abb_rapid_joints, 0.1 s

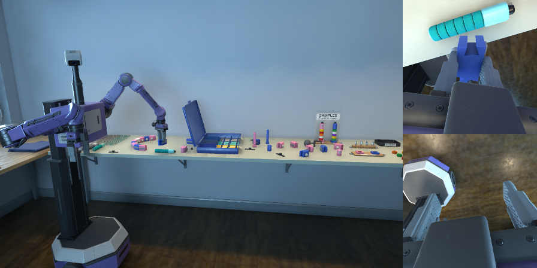R joints 103 102 96 117 43 139 142, 350 -482 250, 0 0 -100, 0 -100 0, 94. L joints 146 4 -12 108 17 -43 56, 476 339 121, 1 0 -100, 88 -47 1, 34. Torso joints 688. Base. Camera 1158 -1606 641, -18 95 -23, 98 18 -3
T_ROB_R: MoveAbsJ [103.3,102.4,96.2,116.6,43.0,139.2,141.7], vmax, fine, tool0;
T_ROB_R: g_MoveTo 94.0;
T_ROB_L: MoveAbsJ [145.8,4.5,-12.4,108.1,16.9,-43.2,55.7], vmax, fine, tool0;
T_ROB_L: g_MoveTo 34.4;
Set_torso [687.6];
Set_base [0.0,0.0,0.0];

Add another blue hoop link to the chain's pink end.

T_ROB_R: MoveAbsJ [103.4,102.5,96.3,116.7,42.9,139.2,141.7], vmax, fine, tool0;
T_ROB_L: MoveAbsJ [156.7,14.5,-18.9,121.9,-0.7,-36.6,26.4], vmax, fine, tool0;
T_ROB_L: g_MoveTo 24.6;
